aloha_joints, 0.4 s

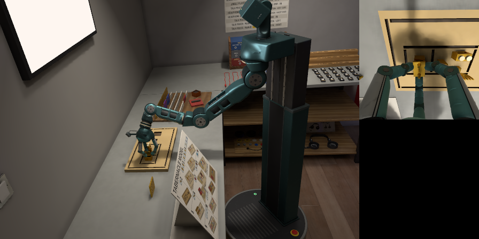R joints 29 46 66 33 -87 128, 608 -220 65, 2 0 -100, -88 -48 -2, 26, tips 0 -22 152, 19 11 152, -18 10 152. Torso joints 605. Base. Camera 902 1112 992, -31 -82 -48, -91 41 -11
[0.503, 0.806, 1.151, 0.584, -1.524, 2.234, 0.18, 0.000, -0.022, 0.152, 0.019, 0.011, 0.152, -0.018, 0.010, 0.152, 0.605, 0.000, 0.000, 0.000]

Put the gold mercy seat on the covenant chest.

[0.506, 0.801, 1.120, 0.590, -1.499, 2.216, 0.08, 0.000, -0.013, 0.148, 0.010, 0.002, 0.147, -0.011, 0.005, 0.149, 0.605, 0.000, 0.000, 0.000]
